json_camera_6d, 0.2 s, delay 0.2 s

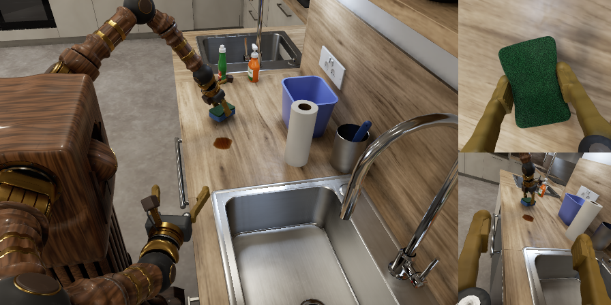R -110 91 788, 11 -59 80, 99 1 -13, 100. L -29 -175 1403, 31 49 82, 71 46 -54, 50. Camera 1730, 0 -76 -64
{"right": {"position": [-0.110, 0.091, 0.788], "rotation": [-0.065, -0.806, -0.588, 0.992, 0.012, -0.126], "gripper": 0.100}, "left": {"position": [-0.029, -0.175, 1.403], "rotation": [0.639, -0.741, 0.205, 0.706, 0.458, -0.541], "gripper": 0.050}}

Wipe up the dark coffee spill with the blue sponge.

{"right": {"position": [-0.110, 0.092, 0.788], "rotation": [-0.066, -0.807, -0.587, 0.992, 0.012, -0.128], "gripper": 0.100}, "left": {"position": [-0.039, -0.117, 1.342], "rotation": [0.783, -0.619, 0.062, 0.496, 0.562, -0.662], "gripper": 0.048}}
